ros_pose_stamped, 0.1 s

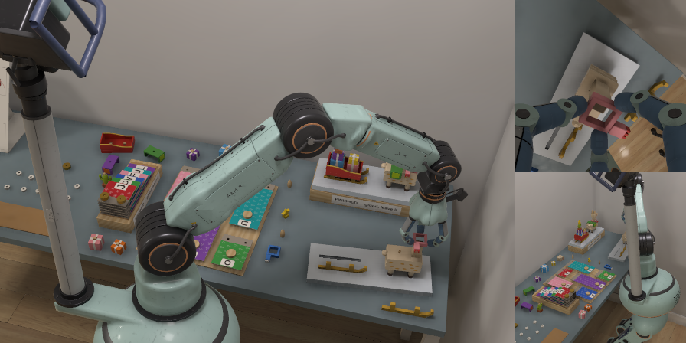R 262 -541 161, 0 -1 -100, -100 -9 0, 34, tips 0 -23 145, 23 11 146, -23 12 146. Base. Camera -800 -402 1354, 69 18 -70, 25 -97 -1
pose: {position: {x: 0.2620, y: -0.5411, z: 0.1614}, orientation: {x: 0.739, y: -0.674, z: 0.004, w: 0.003}}
gripper: {position: 0.0336}
thumb: {thumb_x: 0.0000, thumb_y: -0.0228, thumb_z: 0.1453}
index: {index_x: 0.0226, index_y: 0.0111, index_z: 0.1463}
middle: {middle_x: -0.0233, middle_y: 0.0122, middle_z: 0.1464}
base: {forward: 0.0000, left: 0.0000, turn_left: 0.000}

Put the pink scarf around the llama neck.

pose: {position: {x: 0.2629, y: -0.5407, z: 0.1594}, orientation: {x: 0.736, y: -0.677, z: 0.004, w: 0.003}}
gripper: {position: 0.0190}
thumb: {thumb_x: 0.0000, thumb_y: -0.0210, thumb_z: 0.1445}
index: {index_x: 0.0154, index_y: 0.0086, index_z: 0.1442}
middle: {middle_x: -0.0161, middle_y: 0.0097, middle_z: 0.1441}
base: {forward: 0.0000, left: 0.0001, turn_left: 0.000}
